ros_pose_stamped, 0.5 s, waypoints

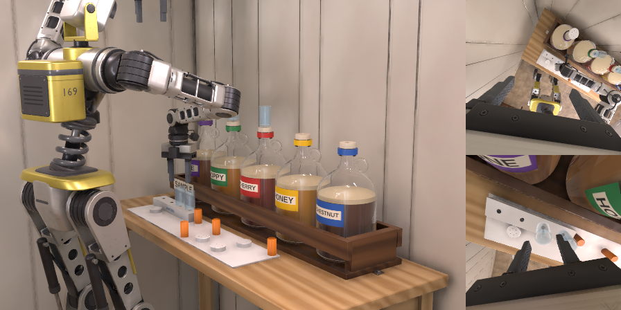R 390 -31 134, 0 0 -100, 29 -96 0, 51. L 427 122 671, 0 0 -100, 0 -100 0, 110. Base. Camera -1051 -1481 589, 75 63 -18, 64 -77 -1
right_pose: {position: {x: 0.3897, y: -0.0307, z: 0.1335}, orientation: {x: 0.989, y: 0.148, z: -0.001, w: 0.000}}
right_gripper: {position: 0.0507}
left_pose: {position: {x: 0.4272, y: 0.1225, z: 0.6706}, orientation: {x: -1.000, y: 0.000, z: 0.002, w: 0.002}}
left_gripper: {position: 0.1100}
base: {forward: 0.0000, left: 0.0000, turn_left: 0.000}

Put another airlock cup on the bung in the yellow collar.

right_pose: {position: {x: 0.3903, y: -0.0306, z: 0.0802}, orientation: {x: 0.989, y: 0.147, z: 0.000, w: 0.000}}
left_pose: {position: {x: 0.4273, y: 0.1226, z: 0.6707}, orientation: {x: -1.000, y: 0.000, z: 0.002, w: 0.002}}
base: {forward: -0.0002, left: 0.0000, turn_left: 0.000}
